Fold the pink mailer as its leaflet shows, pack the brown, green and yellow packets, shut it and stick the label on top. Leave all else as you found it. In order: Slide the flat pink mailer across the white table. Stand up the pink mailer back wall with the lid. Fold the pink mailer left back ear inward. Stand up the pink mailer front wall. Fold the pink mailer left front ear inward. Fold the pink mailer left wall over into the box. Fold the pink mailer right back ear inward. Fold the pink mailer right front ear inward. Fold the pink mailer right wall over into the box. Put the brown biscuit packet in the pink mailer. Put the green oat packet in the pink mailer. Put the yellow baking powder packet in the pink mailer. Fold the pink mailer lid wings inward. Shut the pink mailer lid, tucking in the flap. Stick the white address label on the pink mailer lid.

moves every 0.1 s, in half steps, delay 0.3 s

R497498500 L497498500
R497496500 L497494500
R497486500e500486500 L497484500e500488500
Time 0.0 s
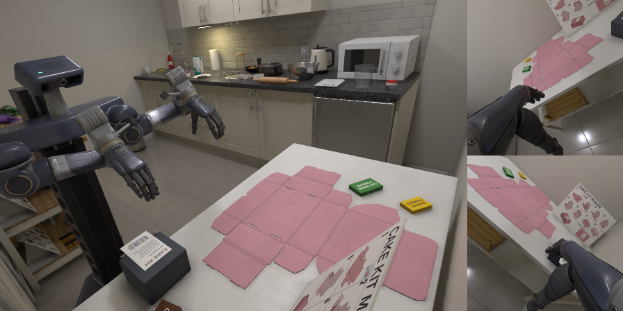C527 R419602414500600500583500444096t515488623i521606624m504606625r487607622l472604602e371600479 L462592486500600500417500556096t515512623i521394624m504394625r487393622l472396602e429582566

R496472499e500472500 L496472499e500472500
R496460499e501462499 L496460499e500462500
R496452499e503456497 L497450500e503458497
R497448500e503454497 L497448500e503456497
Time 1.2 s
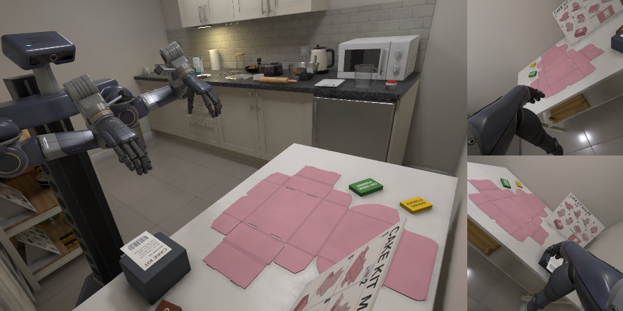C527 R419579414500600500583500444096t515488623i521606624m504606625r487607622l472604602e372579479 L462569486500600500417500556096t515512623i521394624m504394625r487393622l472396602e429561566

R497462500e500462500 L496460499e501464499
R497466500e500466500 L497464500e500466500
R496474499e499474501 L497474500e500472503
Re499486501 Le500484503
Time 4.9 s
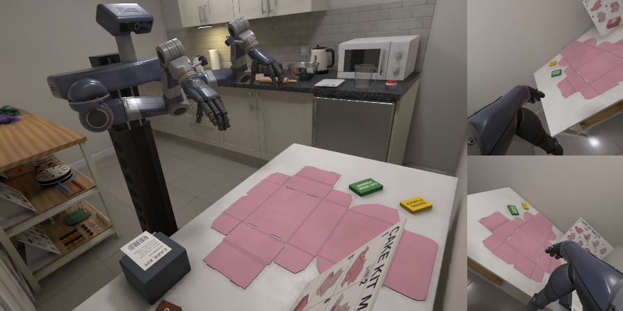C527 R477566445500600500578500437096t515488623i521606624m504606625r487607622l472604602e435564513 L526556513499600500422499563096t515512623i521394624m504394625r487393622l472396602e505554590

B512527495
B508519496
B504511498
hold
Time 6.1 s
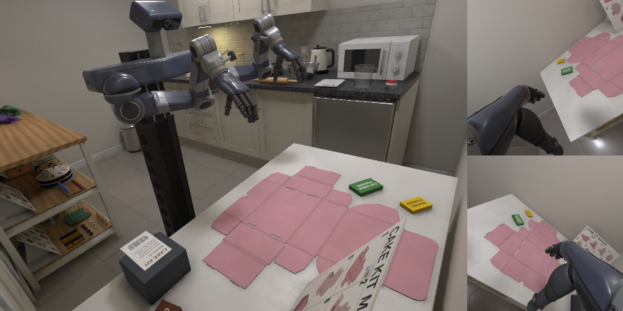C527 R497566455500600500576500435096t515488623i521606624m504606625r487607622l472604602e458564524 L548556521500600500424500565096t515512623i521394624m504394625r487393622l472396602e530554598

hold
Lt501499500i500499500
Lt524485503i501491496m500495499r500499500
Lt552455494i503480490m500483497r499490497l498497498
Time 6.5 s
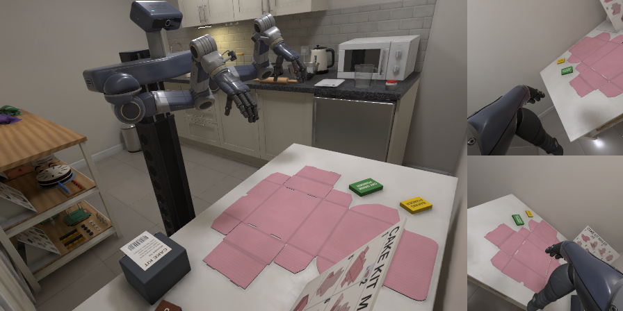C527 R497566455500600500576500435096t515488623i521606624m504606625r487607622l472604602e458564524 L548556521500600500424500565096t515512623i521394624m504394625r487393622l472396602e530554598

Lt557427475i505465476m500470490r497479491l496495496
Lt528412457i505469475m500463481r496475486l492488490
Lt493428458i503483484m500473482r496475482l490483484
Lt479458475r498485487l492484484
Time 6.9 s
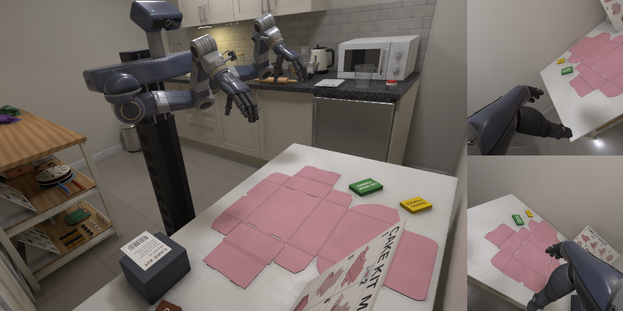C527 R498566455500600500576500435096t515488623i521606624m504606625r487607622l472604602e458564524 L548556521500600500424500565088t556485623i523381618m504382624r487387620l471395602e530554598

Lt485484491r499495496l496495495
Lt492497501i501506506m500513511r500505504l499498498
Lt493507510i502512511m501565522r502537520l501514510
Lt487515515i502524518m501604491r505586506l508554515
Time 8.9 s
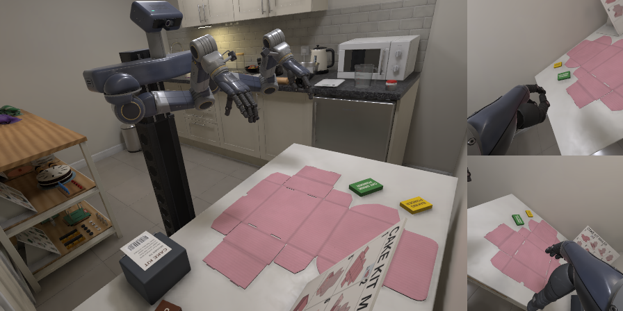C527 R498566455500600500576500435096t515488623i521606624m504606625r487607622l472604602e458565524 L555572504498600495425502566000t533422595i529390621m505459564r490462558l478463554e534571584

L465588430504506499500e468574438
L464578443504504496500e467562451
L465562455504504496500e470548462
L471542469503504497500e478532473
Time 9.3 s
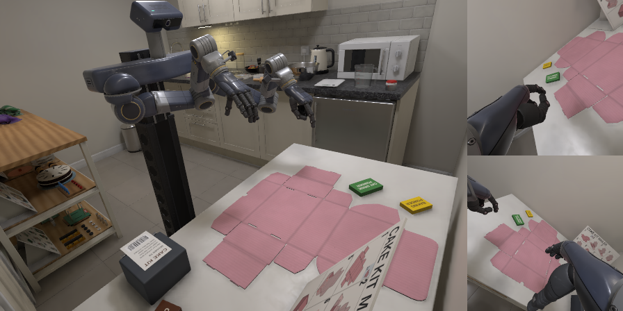C527 R497566455500600500576500435096t515488623i521606624m504606625r487607622l472604602e458564524 L552593486498600497428501569000t533422595i529390621m505459564r490462558l478463554e531590567

L481524485e487518487
Le494506494
L497498500500500500500
hold
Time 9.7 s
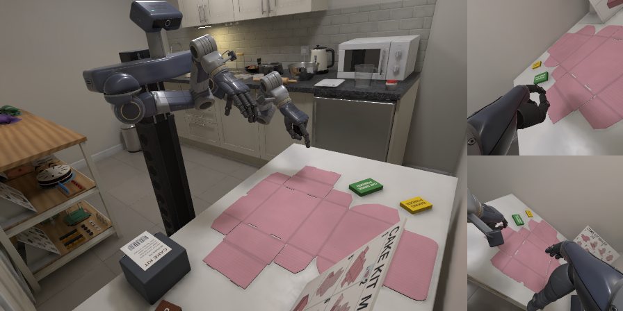C527 R497566455500600500576500435096t515488623i521606624m504606625r487607622l472604602e458565524 L545605477500600500430500571000t533422595i529390621m505459564r490462558l478463554e525601559

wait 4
L494496500
hold
hold
hold
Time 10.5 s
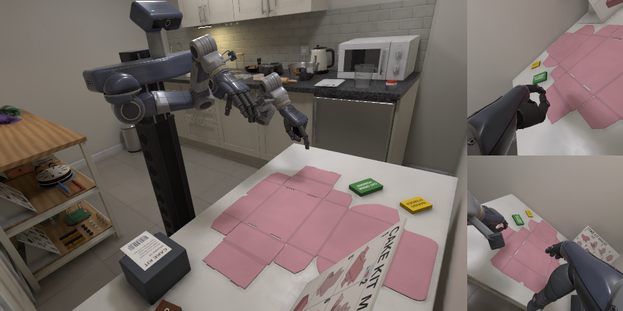C527 R497566455500600500576500435096t515488623i521606624m504606625r487607622l472604602e458564524 L545606477500600500430500571000t533422595i529390621m505459564r490462558l478463554e524602558

hold
R498496493499500499500
R501492484499502496500e510506484
R502488475496504493500e515514473
R504486467493504490500e518520464
R505482457491506489500e521522456
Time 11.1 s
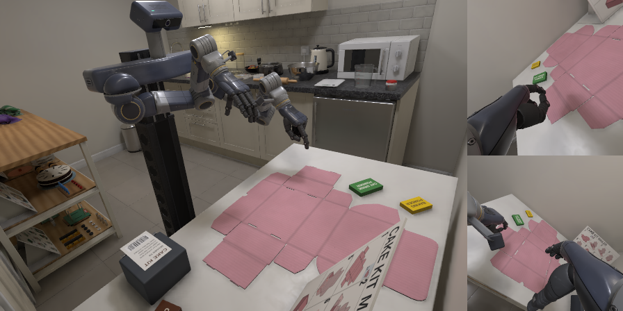C527 R498566454500600500576500435096t515488623i521606624m504606625r487607622l472604602e458564524 L545605477500600500430500571000t533422595i529390621m505459564r490462558l478463554e524602558

R505480449490506487500e522524446
R505478443488506486500e522530437
R503476439487506487500e521534426
R502478435486504489500e517536419
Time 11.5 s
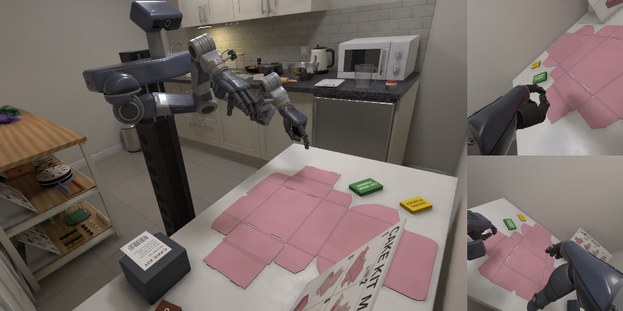C527 R499563447506600495573492432096t515488623i521606624m504606625r487607622l472604602e462568517 L545605477500600500430500571000t533422595i529390621m505459564r490462558l478463554e524602558

R499480432486504489500e511540408
R495484431484502490500e504540404
R493492429484500493500e494544400
R492498431484500496500e484546396
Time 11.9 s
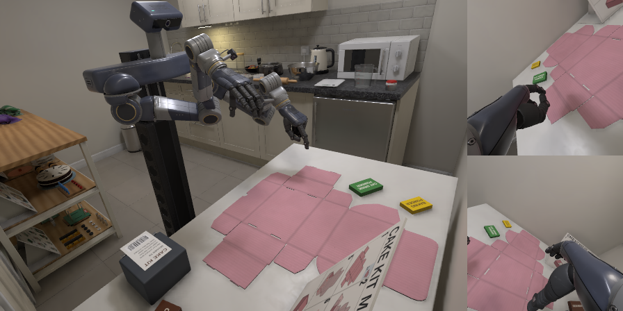C527 R501558433515598484569478431096t515488623i521606624m504606625r487607622l472604602e466575501 L545605477500600500430500571000t533422595i529390621m505459564r490462558l478463554e524602558

R488508432487498499500e474546397
R482520435490496502500e463546400
R479530438493496504500e453548405
R476540441496494507500e445546410
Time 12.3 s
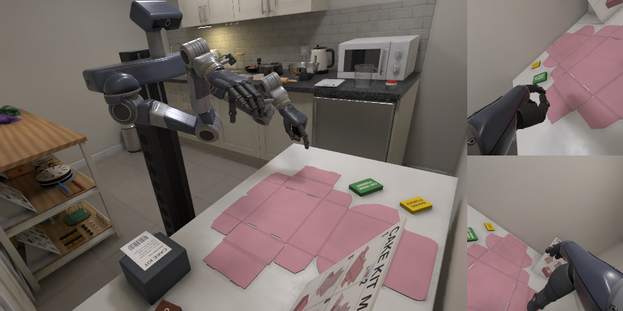C527 R501556417519594472567467434096t515488623i521606624m504606625r487607622l472604602e465584478 L545605477500600500430500571000t533422595i529390621m505459564r490462558l478463554e524602558

R474550447499494510500e436542416
R468558452503494511500e431542428
R463566458507492510500e425538436
R460570464511494511500e424536446
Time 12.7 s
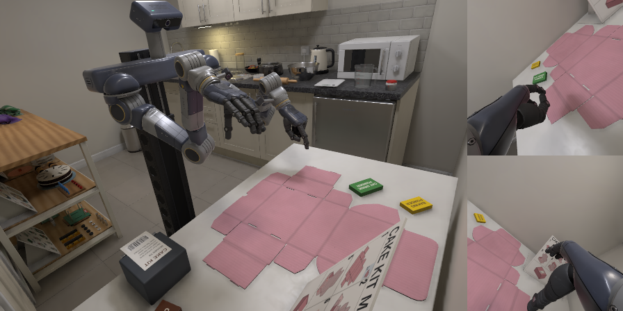C527 R497564401515593467572467439096t515488623i521606624m504606625r487607622l472604602e452597452 L545605477500600500430500571000t533422595i529390621m505459564r490462558l478463554e524602558

R457572470514494511500e426532456
R457572478516494510500e427530466
R456570485517496508500e432528476
R456564491518496507500e437524481
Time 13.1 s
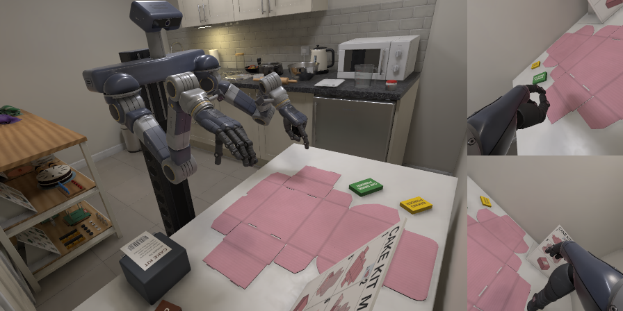C527 R489579392508596474577477441096t515488623i521606624m504606625r487607622l472604602e435605440 L545605477500600500430500571000t533422595i529390621m505459564r490462558l478463554e524602558

R459558496517496505500e445520488
R463550501516498504500e452516492
R469542503514498503500e459512496
R475534503514498503500e469510498
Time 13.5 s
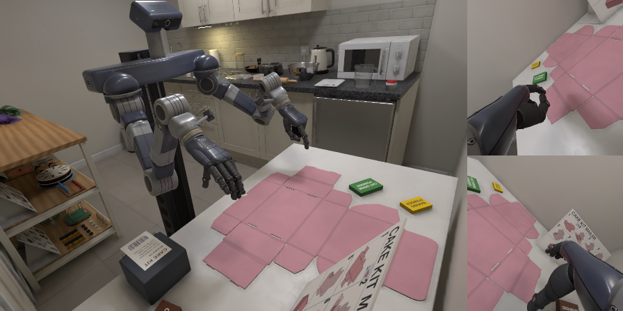C527 R480593389503599485580489441096t515488623i521606624m504606625r487607622l472604602e424609436 L545605477500600500430500571000t533422595i529390621m505459564r490462558l478463554e524602558

R480524503510498501500e477506498
R487516504507500501500e484504499
R493508504
hold
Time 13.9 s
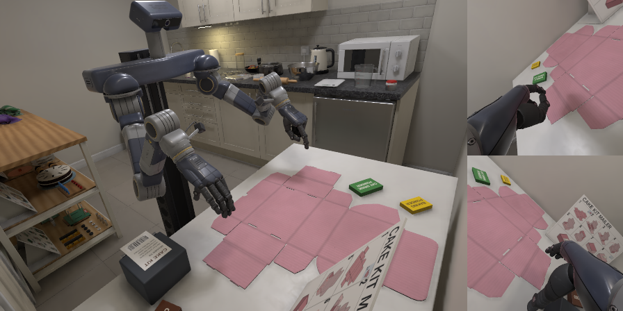C527 R473603390500600497581498442096t515488623i521606624m504606625r487607622l472604602e414613435 L545605477500600500430500571000t533422595i529390621m505459564r490462558l478463554e524602558

hold
hold
hold
hold
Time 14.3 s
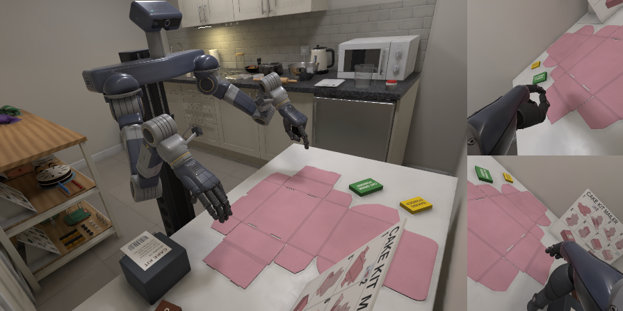C527 R471606390500600500581500442096t515488623i521606624m504606625r487607622l472604602e412613435 L545605477500600500430500571000t533422595i529390621m505459564r490462558l478463554e524602558

R497496503
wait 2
R525514477503502503500 L528516480501502501500
R553530454506504506500 L557532458503504503500
R564536445504506507500 L567540451506506503500
R564534445504508507500 L566540449504506501500
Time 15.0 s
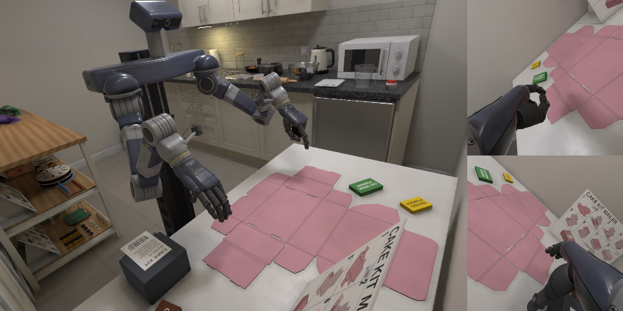C527 R471605390500600500581500442096t515488623i521606624m504606625r487607622l472604602e412613435 L545605477500600500430500571000t533422595i529390621m505459564r490462558l478463554e524602558

R561534448504508507500 L564536451501504501500
R557534450503506506500 L561536454501504501500
R546540458501506504500 L550542462501504501500
R533546471501504501500 L538548473e501488476
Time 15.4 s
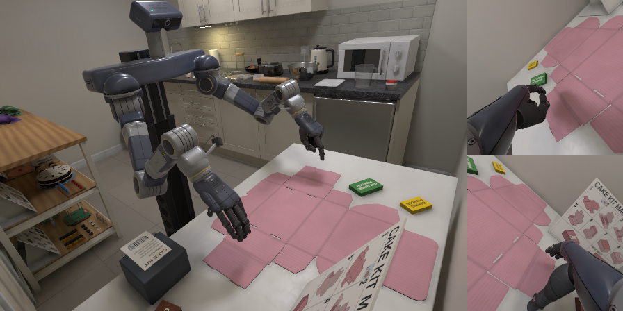C527 R484613379494600505578507438096t515488623i521606624m504606625r487607622l472604602e419607431 L558614467497600504432495574000t533422595i529390621m505459564r490462558l478463554e526598552

R518554487500502500500 L520554486
R506554497 L506556497499500499500
R500542503 L499546501
R497528503 L499528501
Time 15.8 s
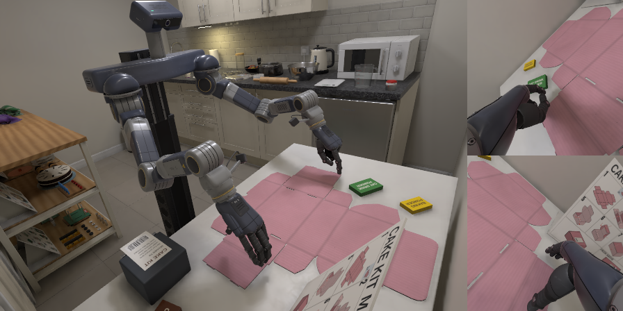C527 R495622370491599509576513436096t515488623i521606624m504606625r487607622l472604602e426599428 L570623458495600506435492575000t533422595i529390621m505459564r490462558l478463554e527594544

R499512501 L499512501
L499506501i500501501
hold
Li500501501
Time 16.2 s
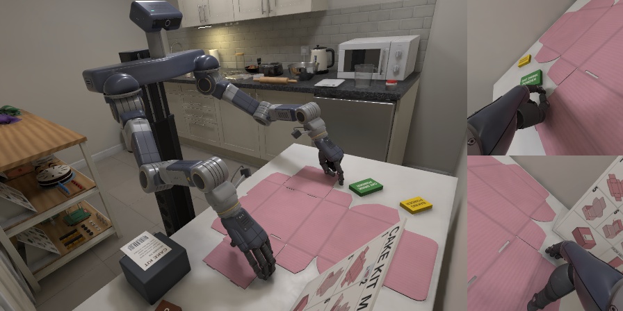C527 R496631369492599507575511435096t515488623i521606624m504606625r487607622l472604602e425602430 L571633457496600505435494575000t533422595i529390621m505459564r490462558l478463554e525598545

R497508503 L497504503
R493506507m500501501 L493504507
R483504514 L486500512
R469504526m500500501 L472500523
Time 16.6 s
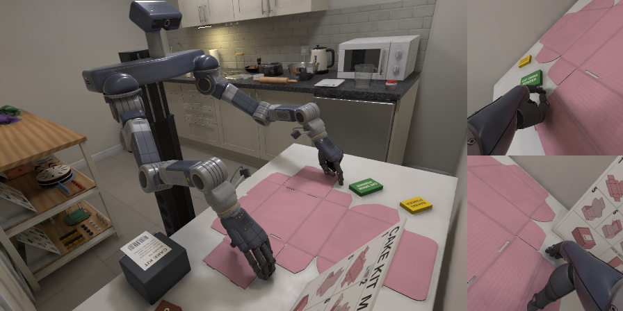C527 R496631369492599507575511435096t515488623i521606624m504606625r487607622l472604602e425602430 L571633457496600504434495575000t533422595i529390622m505459564r490462558l478463554e525598545

R457504536 L462500533501502501500
R450504540503502503500m500495501 L458500537
R448504542 L457500539
R448504542503502503500m501494501 L455500537503502503500i500503501e489520531
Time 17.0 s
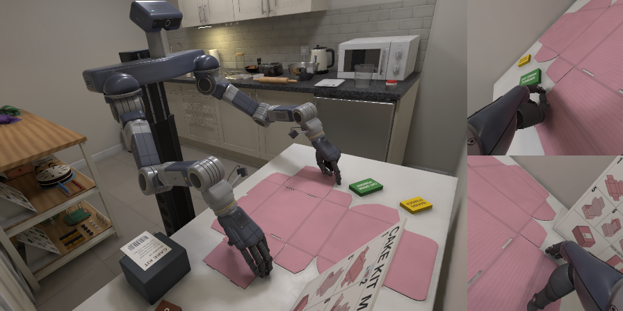C527 R493631372492599507575510435096t515488623i521606624m504611625r487607622l472604602e423606432 L568633460496600505434494575000t533422595i529388621m505459564r490462558l478463554e524600548

R447504543 L455500537e489518531
R446504545503502503500m500494501 L454500539503504500500i500503501
R446504548 L453502540i500504501
R444504546504502504500e468524527 L453502540501502501500
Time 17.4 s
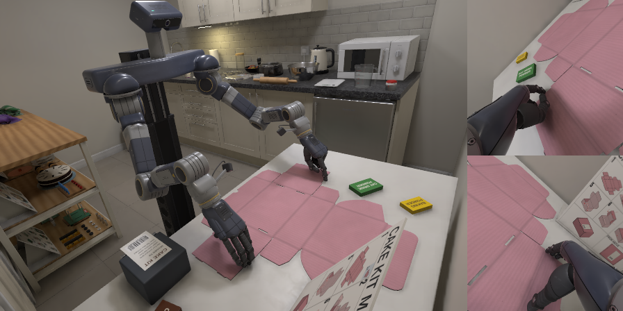C527 R483631380492600506575510434096t515488623i521606624m504609625r487607622l472604602e416615438 L559633468496600505435494576000t533422595i529388621m505459564r490462558l478463554e520606555

R444504546504504504500m500495501 L454500539i500504501
R444506546 L455500537501502501500
R447506546 L457502536
R457504536 L467502529501502501500i500503501
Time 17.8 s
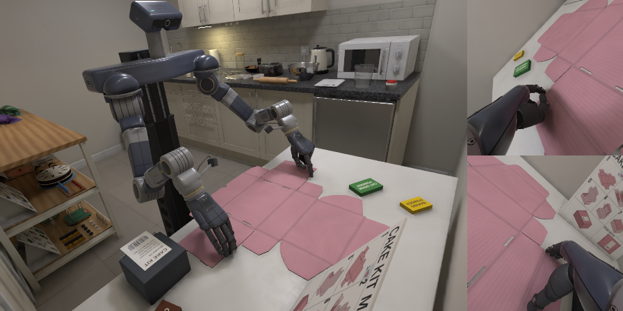C527 R471631390492599507574510433096t515488623i521606624m504607625r487607622l472604602e408621445 L549633476497600505437494577000t533422595i529390621m505459564r490462558l478463554e515613563

R471504525 L476500519
R485506513 L489500509
hold
Rm500496501
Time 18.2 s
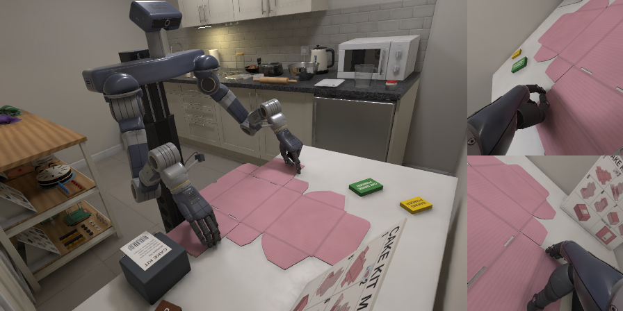C527 R461631398492599507573510432096t515488623i521606624m504606625r487607622l472604602e403626453 L540633484496600504438494578000t533422595i529391621m505459564r490462558l478463554e508618568

L499502501
R496502504 L500498503500502500500
R496488510503492500500 L510484504496508496500e509492511
R497472517501482499500 L520466508489512492500e510490518
R500476523501474499500m500501500 L524460510486516492500i500498500
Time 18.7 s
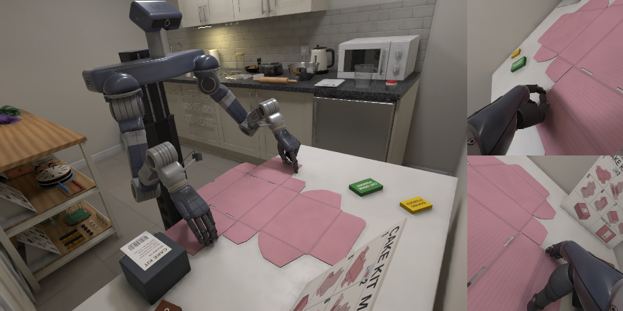C527 R459631400492599507573510432096t515488623i521606624m504606625r487607622l472604602e403627454 L538633485496600505438494578000t533422595i529391621m505459564r490462558l478463554e507618569

R503490528500468497500m500503499 L523464508486518492500i500497499
R505498530499464496500m500503499 L521472504484518493500
R502502530500464494500 L520478503484518493500
R502502530500464494500m500501500 L518484501486518495500
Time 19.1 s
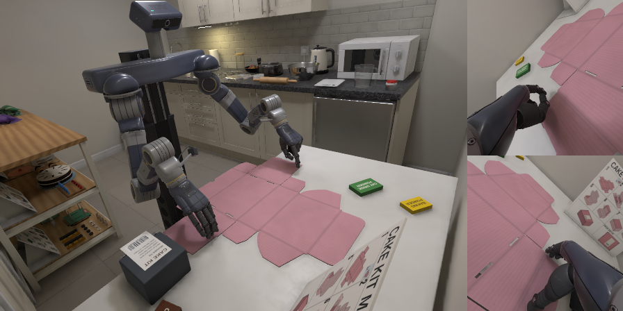C527 R459627403492599507581510442096t515488623i521606624m504603626r487607622l472604602e403626453 L542627486501600498445502583000t533422595i529393622m505459564r490462558l478463554e509617572

R502502530499464496500 L518486498484516496500
R502502530499464496500 L518484498484518496500
R505502530500464494500 L520486500484518496500
R505502530500464494500 L518486498484518496500
